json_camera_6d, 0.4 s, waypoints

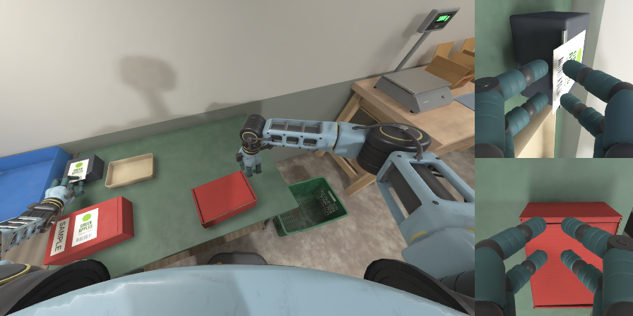R 45 45 636, 0 57 82, 41 75 -52, 13, tips 19 -15 131, 19 15 131, -19 15 131, -19 -15 131. L -721 107 697, -31 -45 84, -15 -84 -51, 12, tips 19 15 130, 19 -13 130, -19 -14 129, -19 14 129. Base. Head 0 55. Camera 712, 0 -57 -82
{"right": {"position": [0.045, 0.045, 0.636], "rotation": [0.913, -0.332, 0.238, 0.408, 0.749, -0.522], "gripper": 0.013, "thumb": [0.019, -0.015, 0.131], "index": [0.019, 0.015, 0.131], "middle": [-0.019, 0.015, 0.131], "ring": [-0.019, -0.015, 0.131]}, "left": {"position": [-0.721, 0.107, 0.697], "rotation": [-0.939, 0.283, -0.194, -0.148, -0.845, -0.514], "gripper": 0.012, "thumb": [0.019, 0.015, 0.130], "index": [0.019, -0.013, 0.130], "middle": [-0.019, -0.014, 0.129], "ring": [-0.019, 0.014, 0.129]}, "base": [0.000, 0.000, 0.000], "head": [-0.002, 0.958]}

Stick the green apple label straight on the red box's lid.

{"right": {"position": [0.045, 0.045, 0.636], "rotation": [0.913, -0.332, 0.238, 0.408, 0.749, -0.522], "gripper": 0.013, "thumb": [0.019, -0.015, 0.132], "index": [0.019, 0.015, 0.131], "middle": [-0.019, 0.015, 0.131], "ring": [-0.019, -0.015, 0.131]}, "left": {"position": [-0.722, 0.104, 0.701], "rotation": [-0.938, 0.284, -0.197, -0.148, -0.845, -0.514], "gripper": 0.004, "thumb": [0.019, 0.012, 0.130], "index": [0.019, -0.009, 0.130], "middle": [-0.019, -0.010, 0.130], "ring": [-0.019, 0.011, 0.130]}, "base": [0.000, 0.000, 0.000], "head": [-0.003, 0.958]}
